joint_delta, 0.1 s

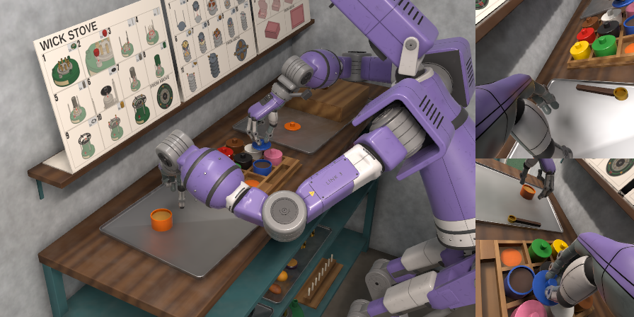R joints 104 34 -72 115 60 -72 33, 496 8 101, 0 0 -100, 71 71 0, 7, tips 15 36 124, 24 59 126, 6 58 125, -10 42 56. L joints 75 51 -22 81 80 -81 -38, 576 331 73, 0 -1 -100, -68 73 -1, 63, tips 15 -8 125, 24 -85 126, 6 -85 126, -10 -40 66. Torso joints 350. Base. Camera -150 1377 924, 40 -76 -51, -88 -47 1

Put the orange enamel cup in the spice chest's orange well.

R499461482512467484549493t502515494i498491497m500495497r500499500 L538492496400503488420501t500500500i500500500m500500500r500500499 B500500500
